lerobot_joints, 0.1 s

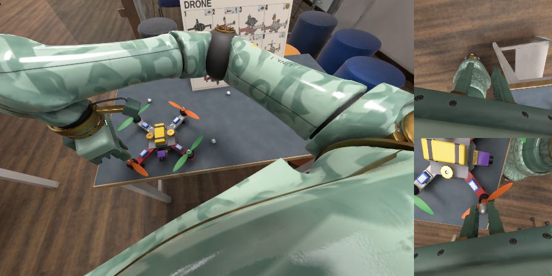R joints 95 -3 -80 97 131 -127 -129, 374 86 117, 0 -1 -100, -100 -6 0, 17. L joints 81 87 -64 124 134 -120 -54, 375 404 122, 0 0 -100, 75 -67 0, 33. Torso joints 278. Base. Head -29 60. Camera 149 -30 436, 44 -24 -87, -48 -88 0
{"right_j1.pos": 94.5, "right_j2.pos": -3.0, "right_j3.pos": -79.7, "right_j4.pos": 97.1, "right_j5.pos": 131.3, "right_j6.pos": -127.1, "right_j7.pos": -128.9, "right_grip.pos": 15, "left_j1.pos": 81.5, "left_j2.pos": 86.5, "left_j3.pos": -64.0, "left_j4.pos": 123.7, "left_j5.pos": 133.9, "left_j6.pos": -119.8, "left_j7.pos": -53.9, "left_grip.pos": 30, "t1.pos": 277.9, "forward.pos": 0.0, "left.pos": 0.0, "turn_left.pos": 0.0, "pan.pos": -28.5, "tilt.pos": 60.2}

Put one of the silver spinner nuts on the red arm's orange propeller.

{"right_j1.pos": 92.5, "right_j2.pos": -4.6, "right_j3.pos": -79.7, "right_j4.pos": 95.8, "right_j5.pos": 129.0, "right_j6.pos": -127.2, "right_j7.pos": -131.2, "right_grip.pos": 8, "left_j1.pos": 81.5, "left_j2.pos": 86.6, "left_j3.pos": -63.9, "left_j4.pos": 123.7, "left_j5.pos": 133.9, "left_j6.pos": -119.7, "left_j7.pos": -54.0, "left_grip.pos": 30, "t1.pos": 277.9, "forward.pos": 0.0, "left.pos": -0.1, "turn_left.pos": 0.0, "pan.pos": -28.4, "tilt.pos": 60.1}
